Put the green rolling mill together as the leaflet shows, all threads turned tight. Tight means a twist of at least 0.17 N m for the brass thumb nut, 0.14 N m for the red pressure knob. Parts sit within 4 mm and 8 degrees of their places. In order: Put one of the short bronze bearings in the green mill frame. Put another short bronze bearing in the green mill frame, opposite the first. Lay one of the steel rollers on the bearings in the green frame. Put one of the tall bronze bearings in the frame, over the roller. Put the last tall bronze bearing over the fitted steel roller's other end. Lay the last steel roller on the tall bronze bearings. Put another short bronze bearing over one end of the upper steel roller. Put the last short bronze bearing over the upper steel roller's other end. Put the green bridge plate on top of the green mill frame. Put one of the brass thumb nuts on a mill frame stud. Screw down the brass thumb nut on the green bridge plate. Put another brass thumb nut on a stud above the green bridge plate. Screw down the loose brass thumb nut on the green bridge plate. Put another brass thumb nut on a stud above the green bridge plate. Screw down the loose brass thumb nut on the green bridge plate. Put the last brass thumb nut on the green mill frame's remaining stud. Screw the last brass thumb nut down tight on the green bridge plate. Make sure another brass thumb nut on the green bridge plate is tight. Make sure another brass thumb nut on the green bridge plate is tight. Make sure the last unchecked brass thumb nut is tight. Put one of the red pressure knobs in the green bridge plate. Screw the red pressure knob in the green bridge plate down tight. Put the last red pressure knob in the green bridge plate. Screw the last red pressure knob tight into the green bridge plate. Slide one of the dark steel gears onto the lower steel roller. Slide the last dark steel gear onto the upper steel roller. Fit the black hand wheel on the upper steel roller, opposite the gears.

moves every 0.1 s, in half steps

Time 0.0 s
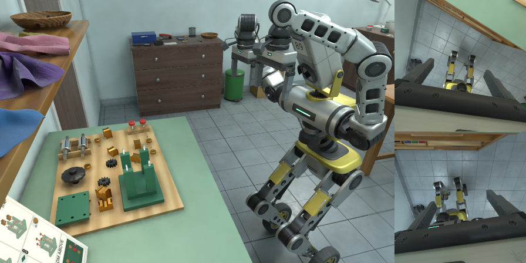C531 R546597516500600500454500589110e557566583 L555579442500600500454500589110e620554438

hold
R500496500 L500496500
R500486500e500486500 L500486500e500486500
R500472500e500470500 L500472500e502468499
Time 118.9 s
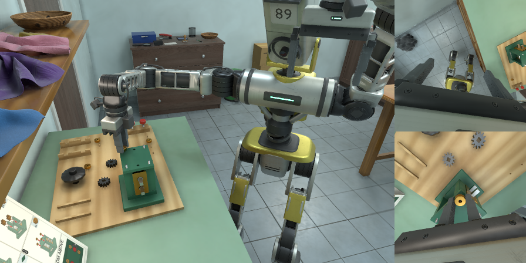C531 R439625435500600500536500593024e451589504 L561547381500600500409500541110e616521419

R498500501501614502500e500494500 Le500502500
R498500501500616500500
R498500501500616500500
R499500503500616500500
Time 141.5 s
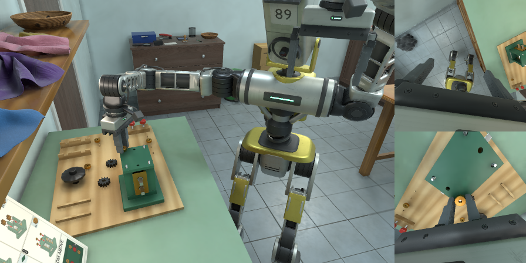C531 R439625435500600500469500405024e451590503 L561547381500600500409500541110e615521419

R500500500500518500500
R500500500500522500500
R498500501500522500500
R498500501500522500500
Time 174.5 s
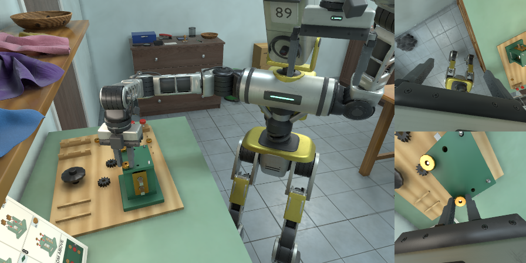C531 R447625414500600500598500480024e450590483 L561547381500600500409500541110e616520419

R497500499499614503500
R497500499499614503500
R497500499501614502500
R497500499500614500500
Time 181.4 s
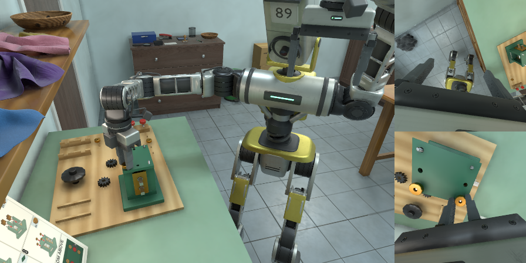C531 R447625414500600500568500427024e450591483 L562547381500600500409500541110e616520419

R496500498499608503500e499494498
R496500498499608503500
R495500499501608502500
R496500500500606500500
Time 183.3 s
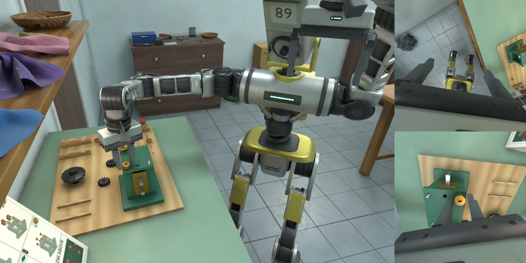C531 R446625414500600501420501439032e450591483 L561547381500600500409500541110e616520419

R499500498498480501500
R499500498498442501500
R501502497500418500500
R502502499500410500500
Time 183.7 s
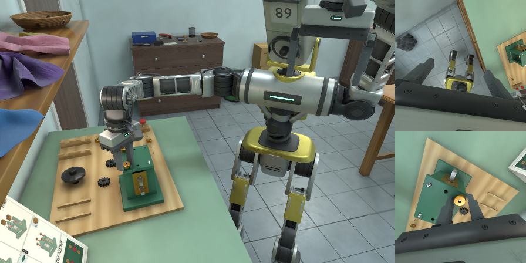C531 R446626414500600500456500410032e450591483 L561547381500600500409500541110e616520419

R500500500500408500500
R498498501502410499500
R500500500502430499468
R502500499500466500500
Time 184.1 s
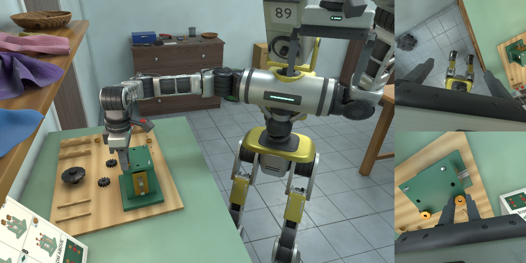C531 R446626414500600501512501401024e450591482 L561547381500600500409500541110e616520419

hold
R500500500
R500500500500514500500
R500500500500538500500
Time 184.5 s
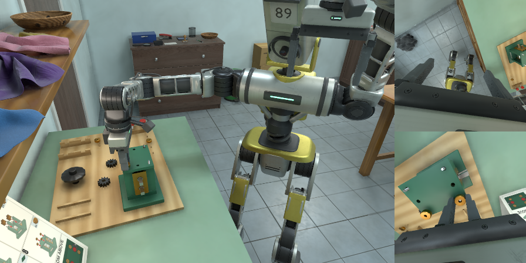C531 R446626414500600500505500400024e450591482 L561547381500600500409500541110e616520419

R500500500500556500500
R500500500500560500500
R500500500498560501500
R499500498498560501500
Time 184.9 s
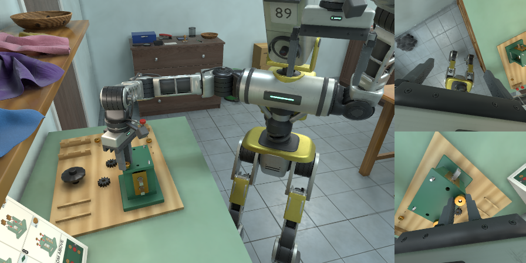C531 R446626414499600500467500406025e450592483 L561547381500600500409500541110e616520419

R499500498500546500500
R499500498500522500500
hold
hold
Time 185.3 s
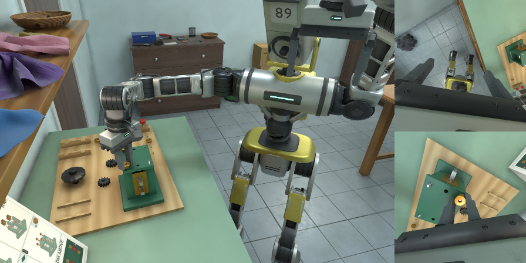C531 R446626414500600500448500415024e450592482 L561547381500600500409500541110e616520419

R501500497500530500500
R501500497500554500500e499494503
R499500498498540501500
hold
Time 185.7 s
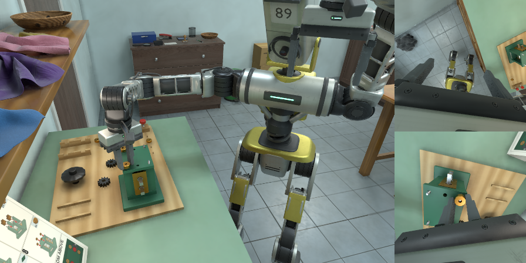C531 R446626414499600500427500431024e450591483 L561547381500600500409500541110e616520419

R499500498
hold
R499500498500504500500
R499500498500520500500
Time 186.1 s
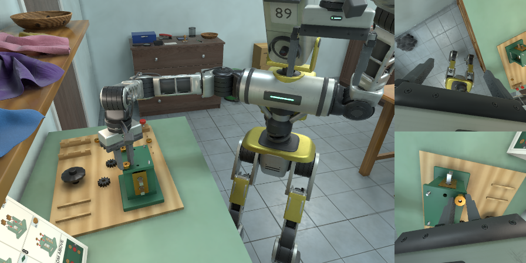C531 R446626414500600500426500432024e450591483 L561547381500600500409500541110e616520419

R499500498500534500500
R499500498500526500500
hold
R499500498498504501500
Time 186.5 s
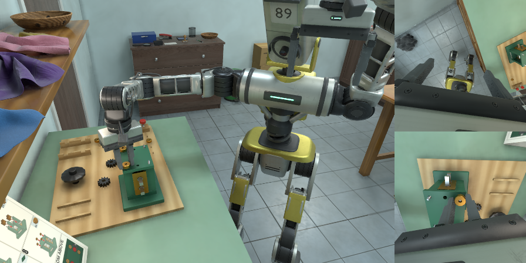C531 R446626414500600501416500446024e450591482 L561547381500600500409500541110e616520419

hold
hold
R499500498500530500500
R499500498500554500500
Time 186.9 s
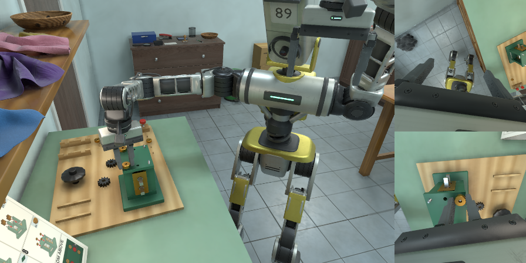C531 R446626414500600500411500454025e450591482 L561547381500600500409500541110e616520419

R499500498498538501500
R497500499498514501500
hold
hold
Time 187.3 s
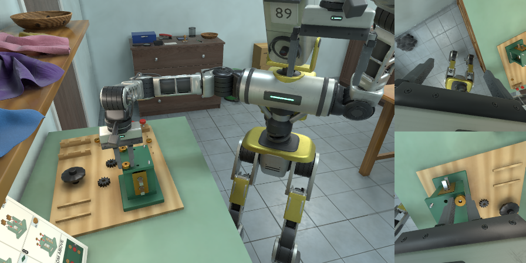C531 R447626414500600500405500469024e450591483 L561547381500600500409500541110e616520419

R497500499500500500510
R497500499500500500508
R500500500
hold
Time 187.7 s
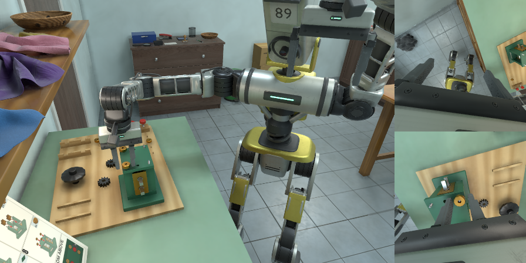C531 R446626414500600500405500469034e450591483 L561547381500600500409500541110e616520419

R499486503500496500500
R496462505500488500500
R485450525500474500500e500472516
R465458559500458500500e497472549
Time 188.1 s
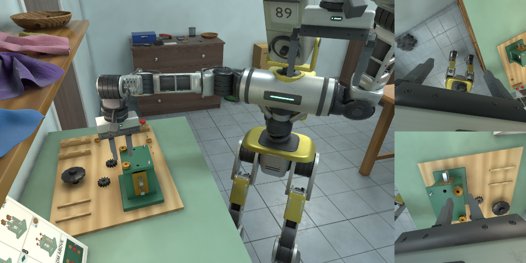C531 R444617418500600500410500456032e450588484 L561547381500600500409500541110e616520419

R447480586500446500505
R438504599502440499500
R438522601502438499500
R439532603500438500500
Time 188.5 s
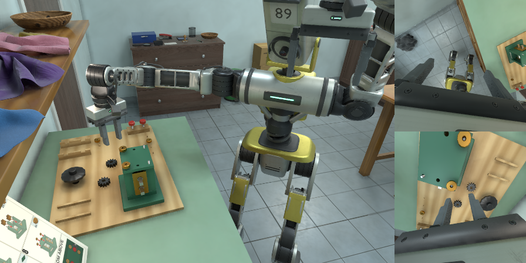C531 R430619440500600500439500421037e450588502 L561547381500600500409500541110e616521419

R438538601500438500500
R437542600501436502500
R438542599501436502500
R439542600500438500500
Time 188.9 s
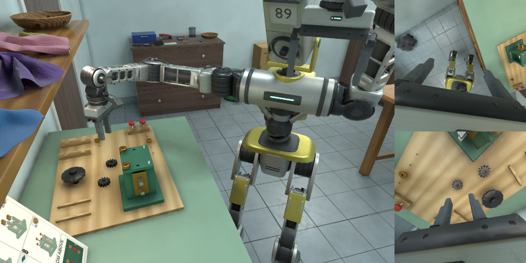C531 R418627459500600500477500403037e455588519 L561547381500600500409500541110e616521419

R439542600500438500500
R439542600500438500500
R438544599500436500500
R438546599501436502500
